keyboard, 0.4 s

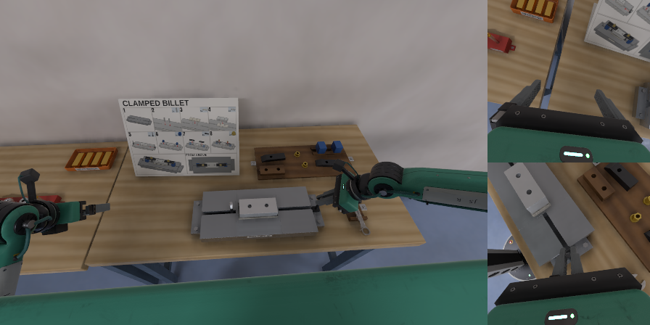R 252 605 315, -48 86 18, 36 0 93, 8. L -453 540 251, -7 86 51, 99 0 13, 110. Base. Head -4 52. Camera 1543, 0 79 61, 100 0 0

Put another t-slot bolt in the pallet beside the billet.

R> a10 s1 x8
